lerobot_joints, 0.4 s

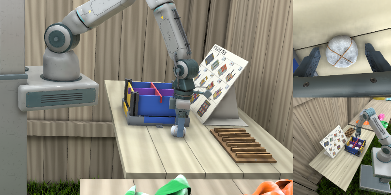R joints 40 48 -17 103 24 33 -43, 367 -406 25, 0 1 -100, -50 -86 -1, 78. Torso joints 544. Base. Camera -481 -1554 544, 50 82 -28, 86 -50 8
{"j1.pos": 40.0, "j2.pos": 47.6, "j3.pos": -17.4, "j4.pos": 103.3, "j5.pos": 24.3, "j6.pos": 33.3, "j7.pos": -42.5, "grip.pos": 71, "t1.pos": 544.2, "forward.pos": 0.0, "left.pos": 0.0, "turn_left.pos": 0.0}

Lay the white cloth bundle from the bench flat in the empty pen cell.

{"j1.pos": 40.0, "j2.pos": 47.6, "j3.pos": -17.2, "j4.pos": 103.5, "j5.pos": 24.4, "j6.pos": 33.0, "j7.pos": -42.6, "grip.pos": 35, "t1.pos": 544.3, "forward.pos": 0.0, "left.pos": 0.0, "turn_left.pos": 0.0}
